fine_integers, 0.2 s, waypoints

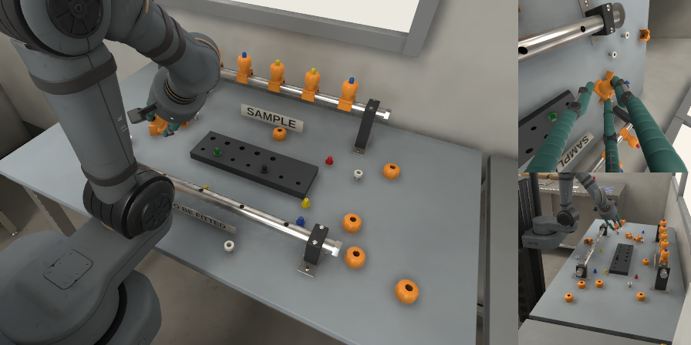R 478 143 126, 27 60 -75, -45 77 45, 43. Base. Camera -3 -333 600, 64 30 -71, 43 -90 1
47843,14330,12612,-5052,25581,8009,4302,0,0,0

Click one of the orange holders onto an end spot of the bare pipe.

47152,14535,12512,-4573,25729,8656,2971,-4,1,0
